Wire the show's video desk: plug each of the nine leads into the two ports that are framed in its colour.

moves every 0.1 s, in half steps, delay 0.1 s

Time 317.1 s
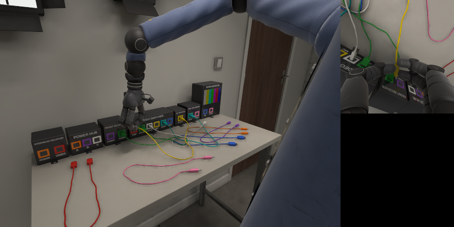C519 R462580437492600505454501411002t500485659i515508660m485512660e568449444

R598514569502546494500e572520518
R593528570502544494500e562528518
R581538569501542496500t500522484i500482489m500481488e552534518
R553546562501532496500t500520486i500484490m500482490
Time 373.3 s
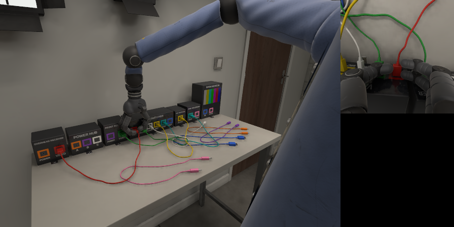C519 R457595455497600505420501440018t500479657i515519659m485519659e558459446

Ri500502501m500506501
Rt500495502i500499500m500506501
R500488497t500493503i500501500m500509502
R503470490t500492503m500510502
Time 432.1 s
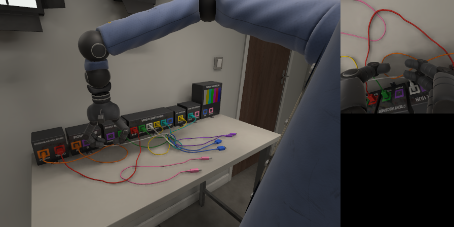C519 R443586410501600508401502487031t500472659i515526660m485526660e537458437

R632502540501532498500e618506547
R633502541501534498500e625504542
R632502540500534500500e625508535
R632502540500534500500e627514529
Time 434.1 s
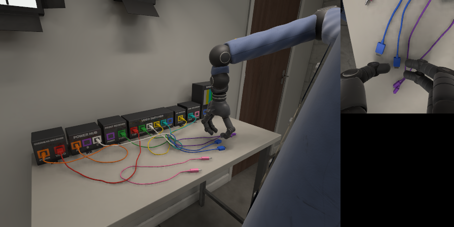C519 R556595447508599507439500579031t500472659i515526660m485526660e650473445

hold
hold
R497496495
hold
R498496496
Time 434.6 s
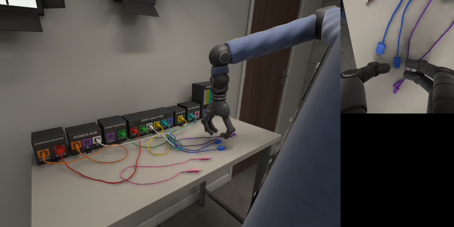C519 R555594447508599507439500579031t500472659i515526660m485526660e649473445

hold
hold
R502514494
R503534490
R504544488498498499500
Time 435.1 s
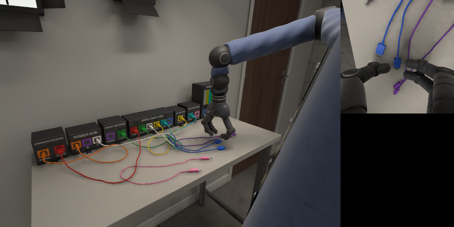C519 R556597446508599507439500579031t500472659i515526660m485526660e649473446

R503542492t500503500i500496500m500497500e498520506
R501528496500502500500t500503499i500497499m500497499
R500514497502506501500t500502500i500497500m500497500
R498506499502508501500t500503498i500497499m500497499
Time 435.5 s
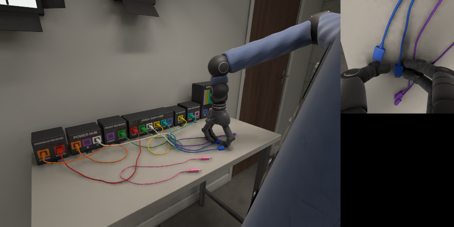C519 R556605445509599506440501580026t500475658i515523659m485524660e647477447

R498504499500506500500t500508496i500494498m500493497
R500504497t500509496i500493498m500492497
Rt500498502i500502502m500502501
R501500496500500500500t500494503i500505504m500504502
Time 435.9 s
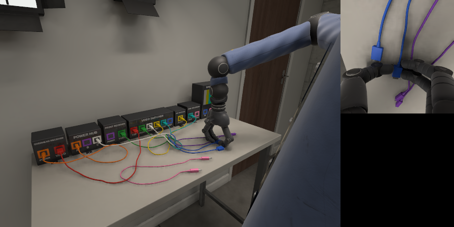C519 R556605446509599506442500582015t500481656i515518657m485519658e647478447

Rt500496503i500499504m500502502
Rt500498502
Ri500498502
Ri500497502
Ri500497502
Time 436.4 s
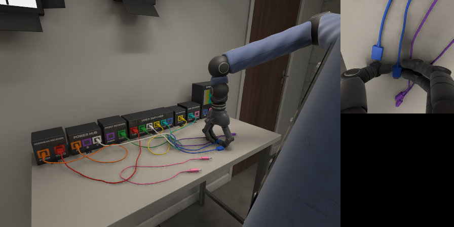C519 R556605445508600506443500582019t500477658i515517659m485522660e648478447

Ri500497502
Ri500497502
Ri500497502
Ri500497502
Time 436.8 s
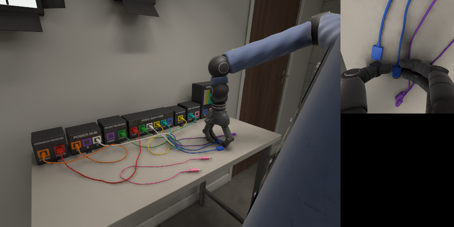C519 R556605446508600506443500582018t500477658i515513659m485521660e648478447

Ri500496501
hold
Ri500496501
hold
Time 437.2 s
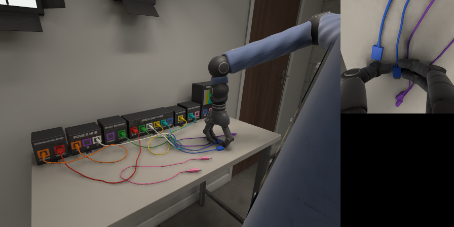C519 R556605446508600506443500582016t500477658i515510659m485521660e648478447

Rt500503499i500500501m500497499
Rt500509497i500496498m500493497
Rt500514494i500492496m500489495
Rt500515493i500490495m500488494
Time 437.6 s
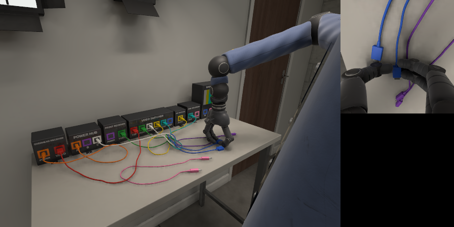C519 R556605446508600506443500582012t500479658i515509658m485520660e648478447

hold
Rm500488495
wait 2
R502490497
R502476497
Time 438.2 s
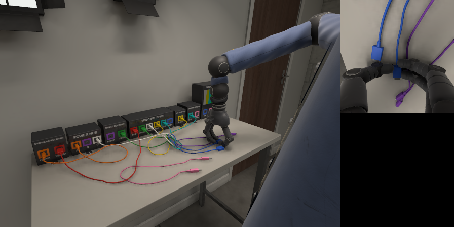C519 R556605446508600506443500582011t500481658i515509658m485519660e648478447

R500460497
R498448496
R498450496e509478492
R500460497e506480492
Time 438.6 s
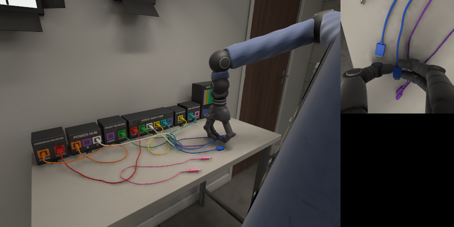C519 R556598445508599506442500582011t500481658i515509659m485519660e649475446

R500478497
hold
hold
hold
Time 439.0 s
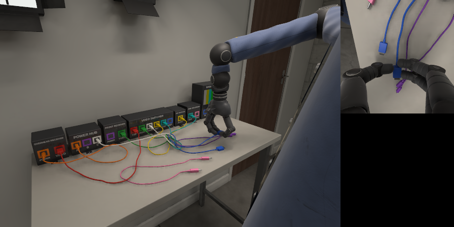C519 R556593445508599506442500582011t500481658i515509659m485519660e650472445

R503484512500492500500
R507468533500482500500
R512456560500466500500
R515450578502452501500
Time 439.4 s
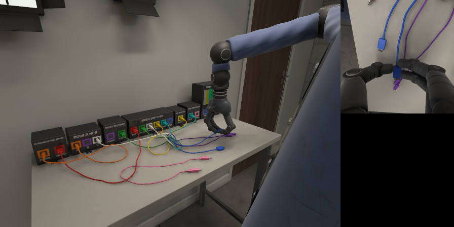C519 R557590449508599506438500578011t500481658i515509659m485519660e652472444

R518454590502444501500e540498481
R519462596503438502500e538500481
R519472596503436502500e532504485
R520480594500436503500e527510488
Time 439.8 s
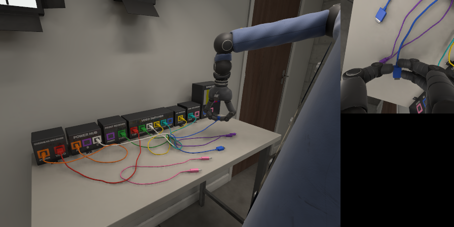C519 R560582468503600508412499548011t500481658i515509659m485519660e659471440

R518490593500436503500e518510494
R520500592500434503500e510510497
R518510593503434502500e500512503
R518518593502436501500e491512508
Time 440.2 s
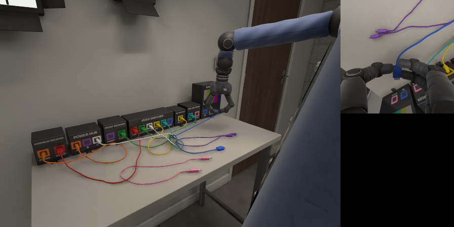C519 R564580488497600507400497503011t500481658i515509659m485519660e663472439

R516528596500438503500t500514492i500488494m500487494e475510516
R511534593500442503500e463508522
R501542580502456501500e453518527
R491540564502472501500e455532528
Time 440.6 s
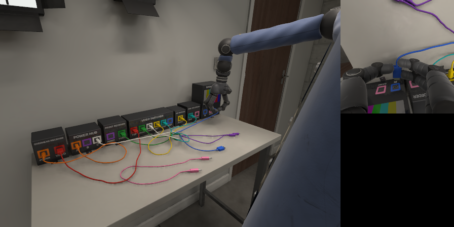C519 R567586509492600503409494459011t500481658i515509659m485519660e658473442

R487536543502486501500e463536524
R487526526503494500500
R490512510
hold
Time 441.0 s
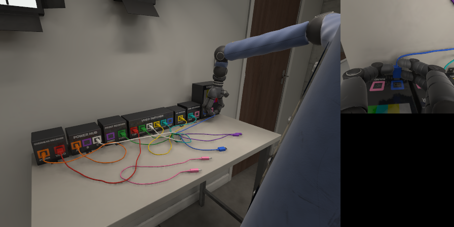C519 R565594519491600501415493447011t500481658i515509659m485519660e650478446

R500496497
hold
hold
hold
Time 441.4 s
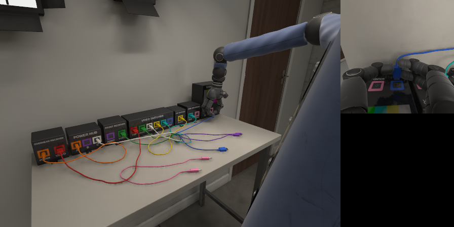C519 R565595520492600502415494447011t500481658i515509659m485519660e649478446

R495496503
R490496510501502498500
R487496513
R489496511501502498500
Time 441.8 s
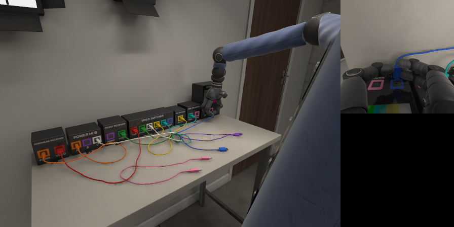C519 R564595521492600503415495448011t500481658i515509659m485519660e648478447

R491498511503502500500
R491500511
R494500508
R495496503
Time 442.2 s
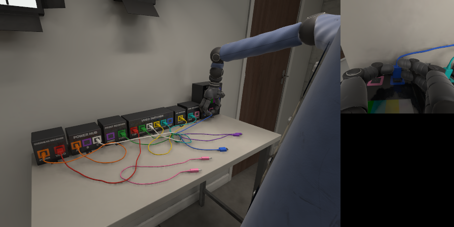C519 R562596524493600504414496449011t500481658i515509659m485519660e644478448

hold
hold
hold
R495494506502500501500t500520488i500483491m500482491
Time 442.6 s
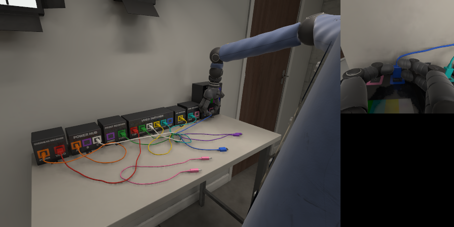C519 R561596524493600504414496449011t500481658i515509659m485519660e644478449

R493494509503500502500t500523486i500481489m500480489
R490494513506500502500t500523485i500481488m500479488
R489492514506500502500t500524485i500480488
R489490514
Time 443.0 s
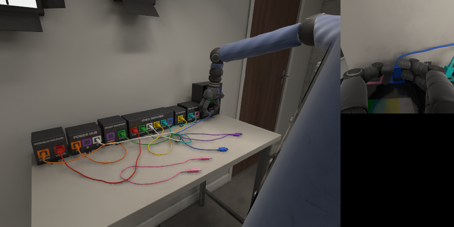C519 R561596525492600506414496449010t500481658i515509659m485519660e644479448

R490490513
R490494513
R490498510
R493498505
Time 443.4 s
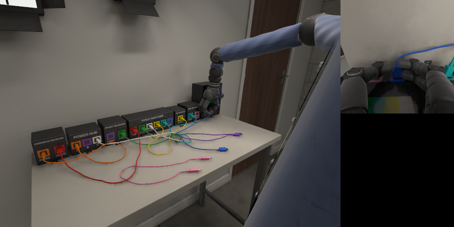C519 R561596526492599507415496448010t500481658i515509659m485519660e644479449

R496496502
R497494500
hold
hold
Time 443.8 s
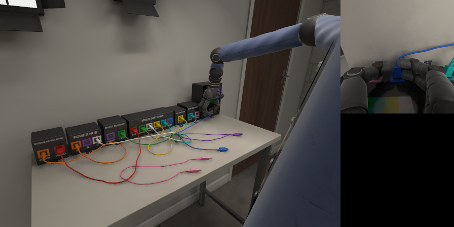C519 R560596526491599507415496448010t500481658i515509659m485519660e645479448

Rt500521486i500483490m500481490
Rt500511493i500495496m500490495
Rt500499499i500509500m500500499
Rt500494501i500514501m500504500
Rt500494501i500514502m500504500
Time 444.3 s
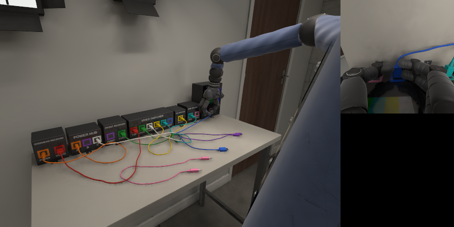C519 R561596526491599507415496448014t500480658i515513659m485520660e645479448

Rt500494501i500508501
Rt500498500i500502500m500504500
hold
R497482498t500499500i500502500m500507500
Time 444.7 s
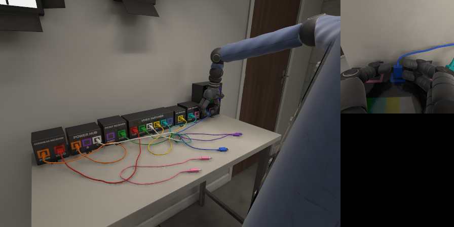C519 R561596526491599507415496448026t500474659i515523660m485522660e645479448

R502462491e504484495
R515446468500508500500t500503499i500499499m500499500
R534442438500516500500t500508497i500494498m500492498
R540458422500532500500t500514494i500489496m500487496
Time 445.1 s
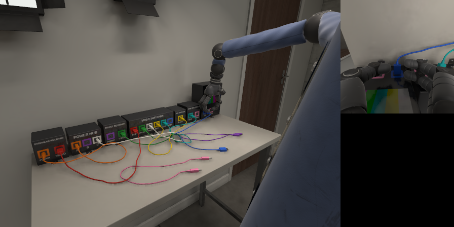C519 R563589522491599508413496451026t500476658i515524660m485525660e648476446

R530476427499552502500t500518491i500485494m500484494
R517494437497564500500t500497502i500500501m500501501e527510488
R508498445497568498500t500489506i500507504m500507504e512502494
R506498447497568498500e508502496
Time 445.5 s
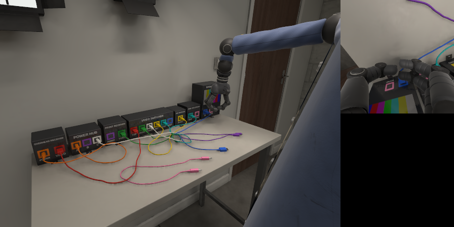C519 R569585508495599511401496487007t500486655i515515657m485515657e661478441

R508498445498568499500e507508498
R510498445498568499500e507508498
R512498446498568499500e503506500
R511498447497568498500
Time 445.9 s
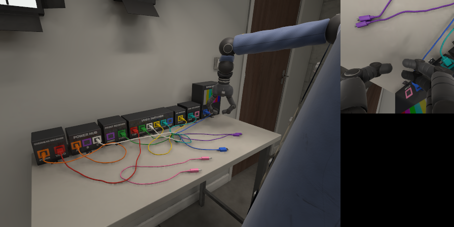C519 R571585497501599512407497536021t500477659i515521660m485521660e664478440

R508498448496568499500e496482499
R509498446497570500500e498478496
R509494446498570499500e502490497
R510500445498568499500e503506500
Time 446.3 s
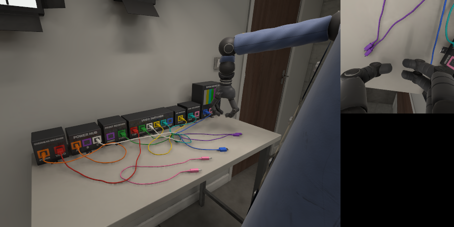C519 R573585487507599508436498577021t500477659i515521660m485521660e664475439

R510506445497566500500e507508498
R512518443497562500500e507496495
R510530445497554500500e505500497
R508536451497542500500e507508498
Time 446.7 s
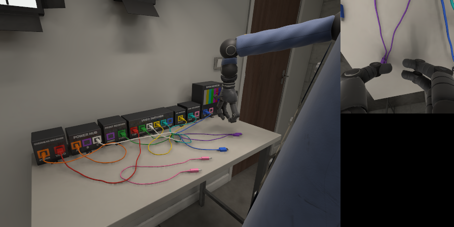C519 R576588475510599504477499597021t500477659i515521660m485521660e665475438

R508534461497528500500
R506522477500514500500
R503510487500506500500
hold
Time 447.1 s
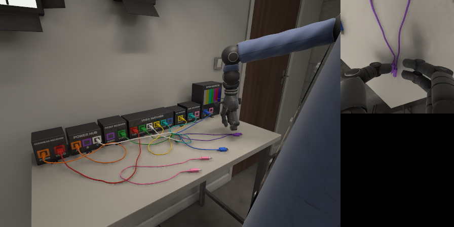C519 R578595469510599501495499600021t500477659i515521660m485521660e667477438

hold
hold
R478498503500504500500
R458502508500508500500
R461506508500508500500
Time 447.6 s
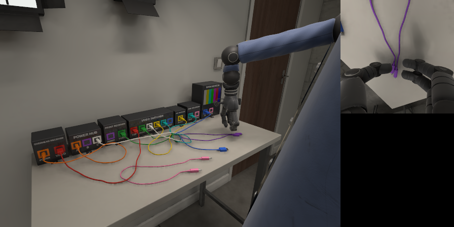C519 R576595469510599501496500600021t500477659i515521660m485521660e665477439

R476510504500506500500
R484510500500504500500e490516510
R486510499e497540510
R487512500500504500500e501564511
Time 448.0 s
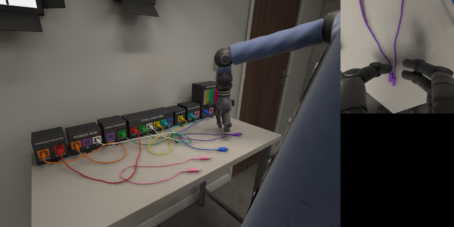C519 R570597471511599500501500600021t500477659i515521660m485521660e659477442

R492522501e507562508
R497534500
R507530491
R520512478e529530489
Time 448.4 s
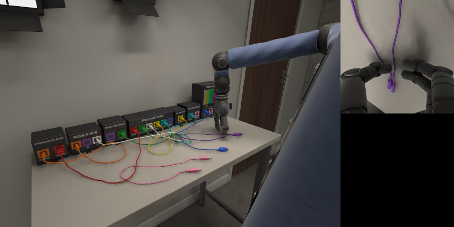C519 R568603471511599499503501600021t500477659i515521660m485521660e658487444

R531502476e545526482
R538500487e538506481
R542500495i500501501e533484480
R541500499e530482481
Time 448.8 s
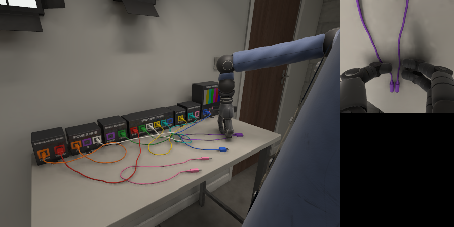C519 R574605468510599500503500600021t500477659i515520659m485521660e665491441

R543498501i500502501e534490479
R543498501e537504478
R540502501e533508480
R533504500i500502501
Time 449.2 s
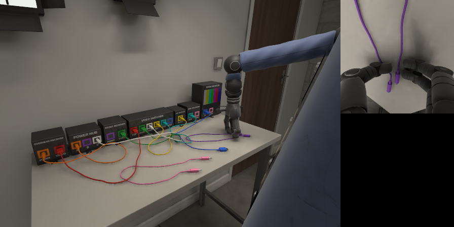C519 R583605468510599499503500600021t500477658i515521659m485521660e671488437

R521502499i500503502
Ri500503503
hold
Rt500501501i500502503m500499500
